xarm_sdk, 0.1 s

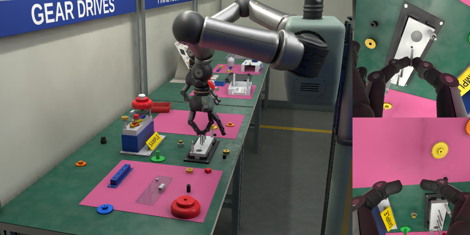R 516 -250 122, 0 -1 -100, -100 0 0, 26, tips 0 -23 129, 23 103 129, 0 21 130, -23 103 129. L 425 45 99, 1 0 -100, 95 31 1, 0, tips 0 10 145, 23 -83 142, 0 -8 146, -23 -83 143. Base. Camera 115 1469 642, 26 -91 -32, -96 -27 -1
right.set_servo_cartesian([515.7, -249.9, 121.6, -179.9, -0.3, -89.9])
right.set_gripper_position(172)
right.move_thumb(0.0, -22.7, 129.2)
right.move_index(23.0, 102.8, 128.9)
right.move_middle(0.0, 20.5, 130.1)
right.move_ring(-23.0, 102.7, 129.0)
left.set_servo_cartesian([424.9, 44.7, 99.4, 179.7, 0.3, 108.2])
left.set_gripper_position(2)
left.move_thumb(0.0, 9.7, 144.8)
left.move_index(23.0, -83.1, 142.4)
left.move_middle(0.0, -8.3, 146.5)
left.move_ring(-23.0, -82.5, 142.9)
base.move(0.0, 0.0, 0.0)

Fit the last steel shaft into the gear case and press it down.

right.set_servo_cartesian([515.9, -249.9, 121.4, -180.0, -0.4, -89.9])
right.set_gripper_position(170)
right.move_thumb(0.0, -22.3, 128.9)
right.move_index(23.0, 102.3, 128.5)
right.move_middle(0.0, 20.9, 129.8)
right.move_ring(-23.0, 102.6, 129.0)
left.set_servo_cartesian([425.8, 45.0, 99.7, 179.7, 0.3, 108.2])
left.set_gripper_position(0)
left.move_thumb(0.0, 3.4, 142.2)
left.move_index(23.0, -83.0, 143.2)
left.move_middle(0.0, -0.2, 142.5)
left.move_ring(-23.0, -82.1, 143.1)
base.move(0.0, -0.1, 0.0)
